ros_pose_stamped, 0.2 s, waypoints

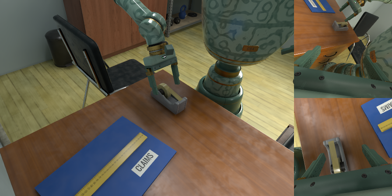R 322 -323 109, 36 31 -88, 67 -74 1, 94. L 294 82 211, -9 -87 -48, -93 -9 35, 110. Camera 888 -363 556, -74 -4 -67, -8 100 3
right_pose: {position: {x: 0.3219, y: -0.3225, z: 0.1095}, orientation: {x: -0.906, y: -0.348, z: -0.229, w: 0.081}}
right_gripper: {position: 0.0943}
left_pose: {position: {x: 0.2944, y: 0.0820, z: 0.2106}, orientation: {x: 0.692, y: -0.510, z: 0.257, w: 0.441}}
left_gripper: {position: 0.1100}

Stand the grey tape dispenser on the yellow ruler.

right_pose: {position: {x: 0.2945, y: -0.3077, z: 0.1021}, orientation: {x: -0.899, y: -0.367, z: -0.224, w: 0.088}}
left_pose: {position: {x: 0.2944, y: 0.0820, z: 0.2108}, orientation: {x: 0.692, y: -0.510, z: 0.258, w: 0.441}}
